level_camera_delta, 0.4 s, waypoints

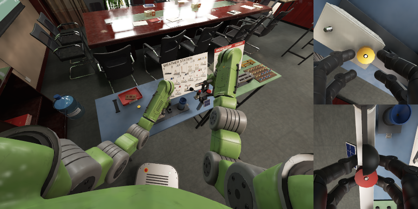R 341 535 457, 0 100 -1, -42 1 91, 16, tips 18 -15 145, 18 17 145, -18 17 145, -18 -16 145. L 51 691 419, 0 100 0, 52 0 85, 32, tips 19 24 147, 18 -24 147, -18 -22 147, -18 23 146. Base. Camera 807, 0 83 56, 100 0 0

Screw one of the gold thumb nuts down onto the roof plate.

R499498500500500500485t500538475i499447454m499448458r499551456 L501500517500387500499t500501500i500500500m500500500r500501500 B500500500
